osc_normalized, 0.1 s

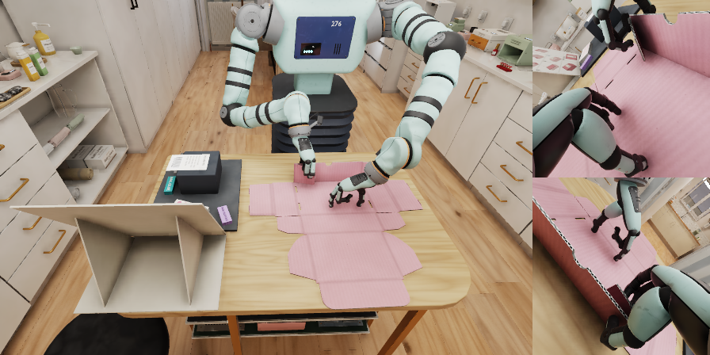R 428 -78 38, 1 1 -100, 98 18 1, 16, tips 14 18 91, 14 58 92, 5 36 63. L 535 22 13, 0 0 -100, -4 100 0, 44, tips 11 -2 103, 13 -80 104, 5 -37 62. Base. Camera 1079 -215 565, -77 2 -64, 3 100 0

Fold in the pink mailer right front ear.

[-0.011, 0.006, -0.001, 0.000, 0.000, 0.000, 0.63, -0.001, 0.008, -0.001, 0.001, -0.012, -0.005, 0.000, -0.002, -0.013, 0.000, 0.000, 0.000, 0.000, 0.000, 0.000, 0.29, 0.000, 0.000, 0.000, 0.000, 0.000, 0.000, 0.000, 0.000, 0.000, 0.000, 0.000, 0.000]
